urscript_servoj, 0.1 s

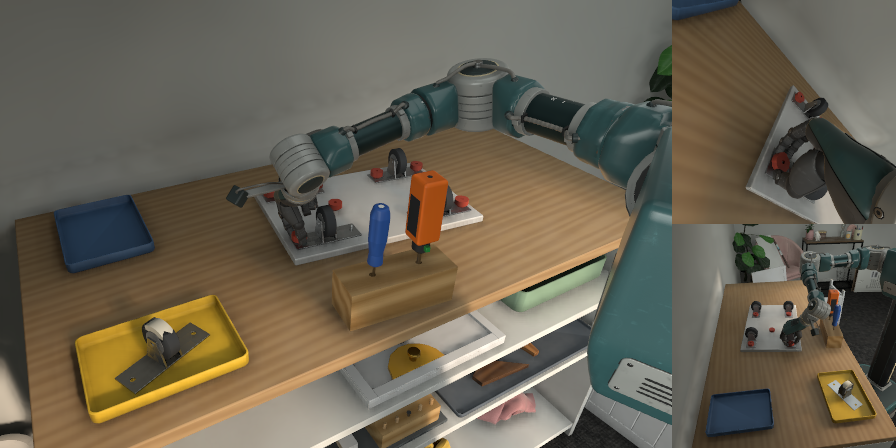R joints 89 27 -102 88 54 -94 96, 609 -119 36, -13 -17 -98, 81 -58 0, 20, tips 13 30 124, 24 64 125, 5 65 125, -10 43 56, -22 42 51. Torso joints 613. Base. Camera 129 501 557, 46 -71 -54, -83 -55 3
servoj([1.5489, 0.4677, -1.7833, 1.5435, 0.9443, -1.6398, 1.6797])
rq_move(201)
set_thumb([0.013, 0.030, 0.124])
set_index([0.024, 0.064, 0.125])
set_middle([0.005, 0.065, 0.125])
set_ring([-0.010, 0.043, 0.056])
set_little([-0.022, 0.042, 0.051])
set_torso([0.613])
set_base([0.000, 0.000, 0.0000])

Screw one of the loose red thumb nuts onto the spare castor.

servoj([1.5827, 0.4498, -1.8091, 1.5277, 0.9878, -1.6597, 1.7220])
rq_move(241)
set_thumb([0.018, 0.063, 0.108])
set_index([0.022, 0.046, 0.119])
set_middle([0.005, 0.048, 0.118])
set_ring([-0.010, 0.042, 0.056])
set_little([-0.021, 0.041, 0.052])
set_torso([0.605])
set_base([0.000, 0.000, -0.0004])
